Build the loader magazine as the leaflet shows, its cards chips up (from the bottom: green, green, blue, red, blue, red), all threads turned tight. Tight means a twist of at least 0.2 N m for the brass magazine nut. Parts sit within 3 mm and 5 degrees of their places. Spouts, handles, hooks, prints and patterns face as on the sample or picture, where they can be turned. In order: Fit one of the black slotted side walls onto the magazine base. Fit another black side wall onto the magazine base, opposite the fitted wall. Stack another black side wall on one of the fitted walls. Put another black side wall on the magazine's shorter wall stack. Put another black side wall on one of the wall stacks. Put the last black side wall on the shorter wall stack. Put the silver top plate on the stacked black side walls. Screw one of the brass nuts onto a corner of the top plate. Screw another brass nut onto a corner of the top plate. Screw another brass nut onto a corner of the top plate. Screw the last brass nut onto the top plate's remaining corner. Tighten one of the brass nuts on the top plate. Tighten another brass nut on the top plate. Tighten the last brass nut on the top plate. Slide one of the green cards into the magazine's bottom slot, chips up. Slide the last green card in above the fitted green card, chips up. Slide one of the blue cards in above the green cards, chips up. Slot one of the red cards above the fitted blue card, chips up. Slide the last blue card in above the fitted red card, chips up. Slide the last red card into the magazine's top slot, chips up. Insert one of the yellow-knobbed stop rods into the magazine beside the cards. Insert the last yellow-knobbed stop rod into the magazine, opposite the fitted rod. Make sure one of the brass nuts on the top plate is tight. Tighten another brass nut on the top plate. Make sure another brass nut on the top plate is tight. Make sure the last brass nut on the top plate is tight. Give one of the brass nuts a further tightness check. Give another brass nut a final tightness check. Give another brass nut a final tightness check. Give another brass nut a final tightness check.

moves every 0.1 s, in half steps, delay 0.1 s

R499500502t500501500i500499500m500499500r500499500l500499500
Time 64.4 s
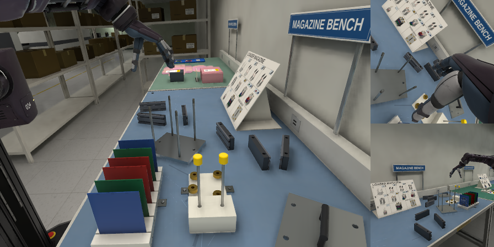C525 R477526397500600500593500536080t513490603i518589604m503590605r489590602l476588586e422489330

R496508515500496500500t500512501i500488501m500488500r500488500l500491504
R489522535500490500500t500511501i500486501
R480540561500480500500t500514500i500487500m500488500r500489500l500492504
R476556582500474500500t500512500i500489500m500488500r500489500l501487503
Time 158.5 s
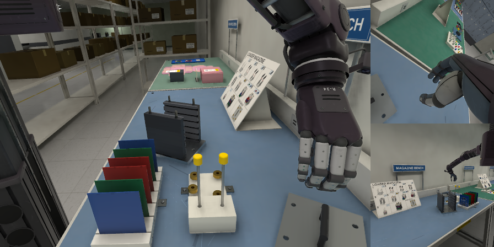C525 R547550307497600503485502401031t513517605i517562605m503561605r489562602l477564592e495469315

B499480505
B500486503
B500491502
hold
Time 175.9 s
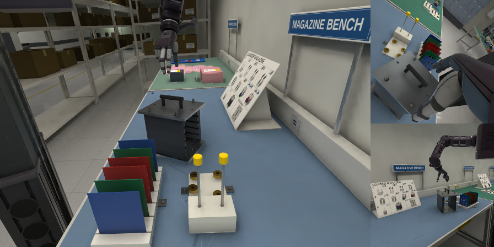C525 R487533428503600501471502404080t512489603i520589604m505589605r492533556l482533550e500444404

hold
hold
hold
hold
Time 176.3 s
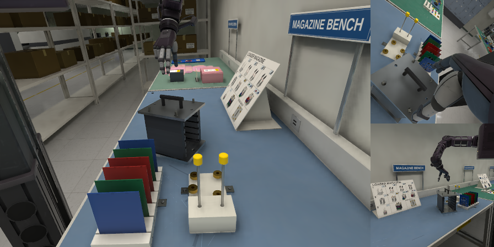C525 R487533428503600501471502404080t512489603i520589604m505589605r492533556l482533550e500445404

hold
hold
hold
R503508484500506500500t500512502i500494501m501493500
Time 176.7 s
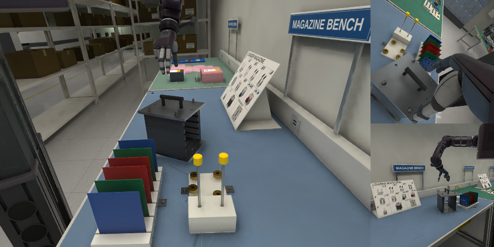C525 R487533428503600501471502404080t512489603i520589604m505589605r492533556l482533550e500445404

R508516462500516500500t500517502i500488501m501488500
R515524429500530500500t500515501i500487501m500488500
R521528407500542500500t500511500i500489500m500488500e545514410
R525532390500550500500t500511500i500489500m500488500e550524382
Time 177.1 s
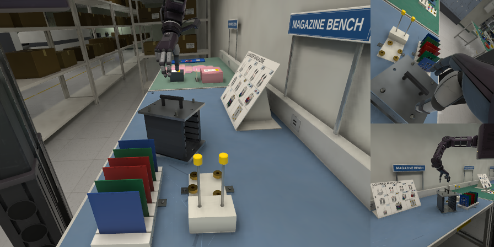C525 R490536419503600501459502409058t513505605i520576606m505577605r492533556l482533550e506446394

R528532383502556501500i500490500m500488500e544524370
R528532380502560501500i500501500m500499500e535524357
R526534383502562501500t501510498i500499499m500498499r500501498l500500499
R525542390500568500500t500501499i500498499m500498499r500501500l501500500e505552342
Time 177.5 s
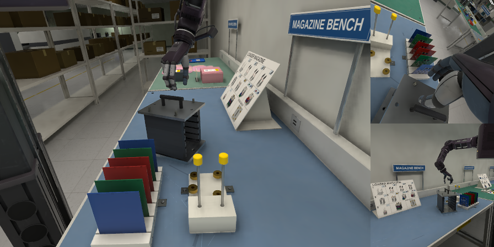C525 R495542398503600501428502430040t513515605i520569606m505567605r492533556l482533550e513451368

R523548399500576500500t500505499i500493499m500494499r500500499l500500499e489562342
R520556417500584500500t500498500i500499500m500500501r500500501l500500501e475572359
R514562436500588500500t500504500i500498500m500499500r500500499l500500499e468564386
R511566457500588500500t500496501m500500501r500500501l500500501e464562412
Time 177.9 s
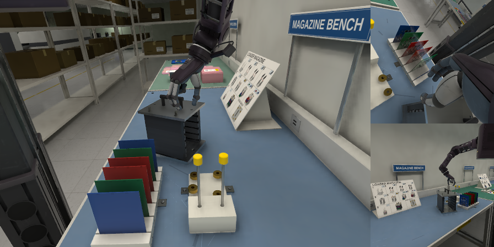C525 R500552379502600500404502474033t513519604i520565605m505564605r492534555l482533550e509463342

R506568471502588501500e464554431
R503570481503588500500
R502572488503588500500
R501574493501590498500
